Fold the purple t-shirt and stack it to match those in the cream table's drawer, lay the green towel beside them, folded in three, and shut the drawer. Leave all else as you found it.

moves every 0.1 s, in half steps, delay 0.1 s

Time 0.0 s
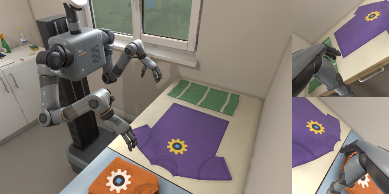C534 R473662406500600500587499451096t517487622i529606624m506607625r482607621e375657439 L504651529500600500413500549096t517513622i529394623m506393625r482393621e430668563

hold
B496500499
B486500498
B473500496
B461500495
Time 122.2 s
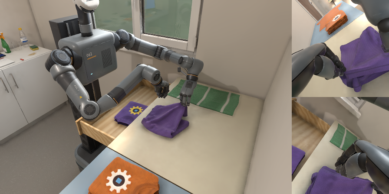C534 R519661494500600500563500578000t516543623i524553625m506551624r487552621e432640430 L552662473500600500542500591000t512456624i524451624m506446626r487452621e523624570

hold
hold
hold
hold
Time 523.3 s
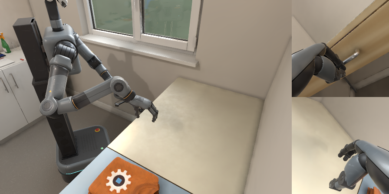C534 R498657440510600499598490485068t517504624i527589625m506589625r484589621e384640436 L492715520556579474429562533000t517460623i524449624m506452623r487449621e397654600

L510500495e515488491
L510500495e515488491
L512502493e515488488
L512502493e511490486
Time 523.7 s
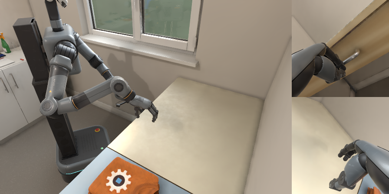C534 R498657440510600499598490485068t517504624i527589625m506589625r484589621e384640436 L494715518556579474428562533000t517460623i524449624m506452623r487449621e400652599

L510502495
L510500495
L510500495
L512500493
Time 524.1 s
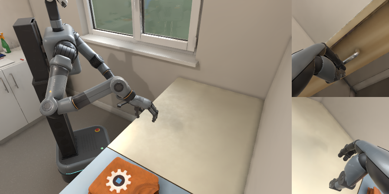C534 R498657440510600499598490485068t517504624i527589625m506589625r484589621e384640436 L496715517556579474428562533000t517460623i524449624m506452623r487449621e402650596

L512502493
L499502502t501496499
hold
hold
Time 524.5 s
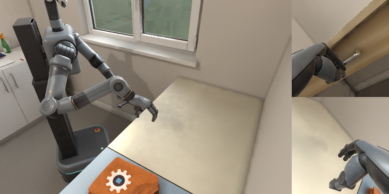C534 R498657441510600499598490485068t517504624i527589625m506589625r484589621e384640436 L497715517556579475429562533000t517461623i524450624m506453623r487449621e403650595

hold
L501502498
hold
R500500500t500495500i501505500m500505500r500505500 L497502501t500499500i500499500m500495502r500497501
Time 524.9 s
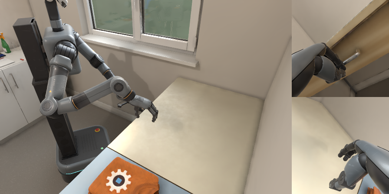C534 R498657440510600499598490485068t517504624i527589625m506589625r484589621e384640436 L497715517556579475429562533000t517461623i524449624m506453623r487449621e402650595

R499498502t500490500i501511500m500511500r499511500 L488500507t499517503i502481504m500480505r499485504
R495496504t500485499i501514500m500516500r499512500 L479498515t500538502i504458502m500453504r497462504
R493492507t500488498i501512499m500513500r499513500 L468494525t500548499i505452499m500452501r496451500e481516549
R492490509499498497500t500492498r499508500 L464486527t501538496i504457496m500460498
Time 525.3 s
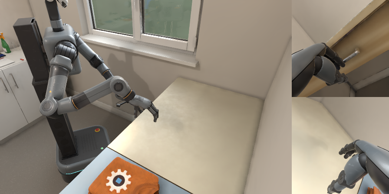C534 R497656441510600499598490485093t517493623i529601625m506602625r483600621e384640436 L493715519556579475428561533039t516484626i526430628m506427628r485424626e400652599

R493492507i500503499 L467482526i504460491m500473496
R492494505 L466486528i501488496m500488497r499492497
R491490506500498500500 L467482529501500503500i500499500m500496499
R490490508 L470478528501498503500i499505502m500501500
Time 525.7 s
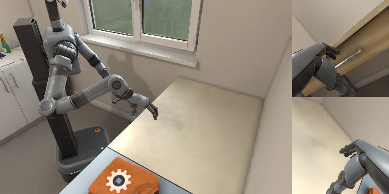C534 R496654442511599499598489486096t517487622i529604624m506606625r482607621e382640437 L486711525556579475428561533096t517512622i530389622m506391624r482395622e394655610

R492490509499498497500 L473474528501496506500
R493490507 L476470527503494507500
R491492506 L478468527503492507500
R490492508 L481466526503492507500
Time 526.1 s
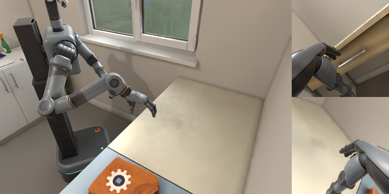C534 R494652444512599499598488487096t517487622i529604624m506606625r482607621e381640437 L480705531553582477425558531096t517513622i529393623m506393625r482393621e387657619

R492490509500498500500 L483464527503494507500e495488535
R493490507 L483464527503494507500
R491492506499498497500 L483462527503494507500
R490492508 L481464526503494507500
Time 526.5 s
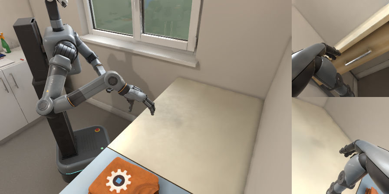C534 R492650446512599499599487488096t517487622i529604624m506606625r482607621e379640437 L476697538550585481420553529096t517513622i529393623m506393625r482393621e384655626

R490490508 L483464527503494507500
R493490507500498500500 L483464527504492509500
R493492507 L483462527504492509500e502482530
R491492506 L482464524503494507500e503482528
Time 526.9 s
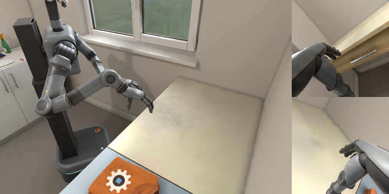C534 R490648447514599499598486490096t517487622i529604624m506606625r482607621e378640437 L472689544545588485416547525096t517513622i529393623m506393625r482393621e383653633

R491492506501500498500 L485468524503496507500
R494494506499498497500 L487474520502496504500
R497496505 L491480514502496504500
R498496503 L495488508
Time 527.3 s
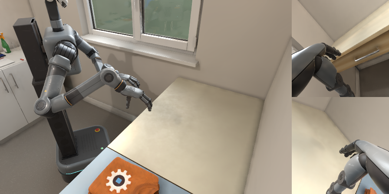C534 R489647449515599498598485490096t517487622i529604624m506606625r482607621e376640438 L468683548542590488413544523096t517513622i529393623m506393625r482393621e383649638

L498492503
R500500500
hold
hold
